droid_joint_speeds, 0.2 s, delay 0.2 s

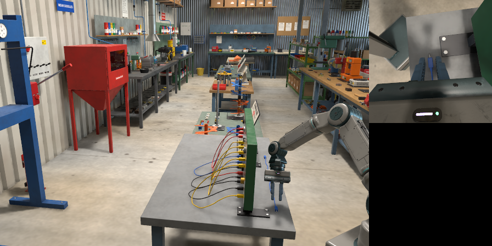R joints 122 55 32 88 -6 72 -140, 38 -471 59, 39 43 -82, 75 -66 0, 22. Torso joints 510. Base. Camera 1038 425 773, -48 -83 -28, -86 50 0

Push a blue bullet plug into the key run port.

[-0.03, 0.09, -0.02, -0.03, -0.06, -0.02, -0.06, 0.80, 0.000, 0.000, 0.000, 0.00]
